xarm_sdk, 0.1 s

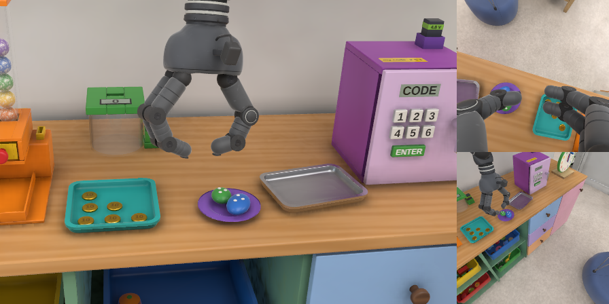R 593 -801 826, 7 27 -96, 97 22 13, 37, tips 0 -31 159, 15 29 160, -15 29 160. Camera 705 -88 1183, -19 -88 -44, -98 19 5
arm.set_servo_cartesian([592.6, -801.4, 825.8, 172.3, -14.4, 104.7])
arm.set_gripper_position(206)
arm.move_thumb(0.0, -30.7, 158.8)
arm.move_index(15.2, 28.7, 159.8)
arm.move_middle(-15.2, 28.7, 159.8)

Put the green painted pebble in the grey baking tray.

arm.set_servo_cartesian([571.5, -836.5, 804.7, 175.9, -6.7, 109.1])
arm.move_thumb(0.0, -30.2, 158.7)
arm.move_index(15.2, 28.7, 160.0)
arm.move_middle(-15.2, 28.7, 160.0)
